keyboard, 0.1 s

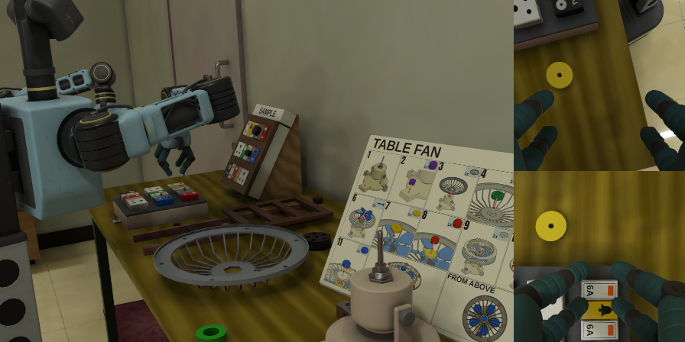R -258 370 1666, -17 91 37, 91 1 41, 18, tips 19 -16 132, 19 18 131, -19 19 131, -19 -18 131. L -453 321 1744, 4 96 -27, -99 0 -16, 78, tips 19 47 131, 19 -47 131, -19 -47 131, -19 47 131. Base. Camera 481, -1 23 97, 100 6 0

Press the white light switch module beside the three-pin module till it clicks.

R> f1 x7 thumb 0 2 -1 index 0 -1 -1 middle 0 -1 -1 ring 0 2 -1
